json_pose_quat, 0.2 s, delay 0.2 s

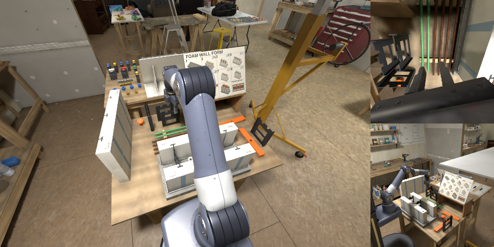R 638 -35 254, 0 0 -100, -96 -28 1, 32. Base. Head -20 47. Camera 17 125 821, 64 -24 -73, -35 -94 0
{"arm": {"position": [0.638, -0.035, 0.254], "rotation": [0.002, 0.801, -0.599, -0.001], "gripper": 0.032}, "base": [0.000, 0.000, 0.000], "head": [-0.356, 0.819]}

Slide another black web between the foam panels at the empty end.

{"arm": {"position": [0.708, -0.012, 0.232], "rotation": [-0.002, 0.723, -0.690, 0.003]}}
